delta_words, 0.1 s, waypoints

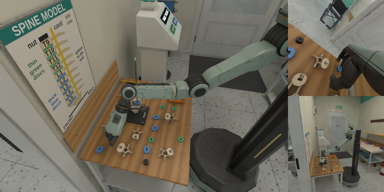R -148 745 439, -17 98 5, -37 -2 -93, 38, tips 20 17 138, 20 95 139, 8 53 89, -14 48 79. Base. Camera 825, -1 71 71, 100 1 0

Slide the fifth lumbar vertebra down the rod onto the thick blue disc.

R down 9 close 1t500500500m500500500r500500499 B499500500
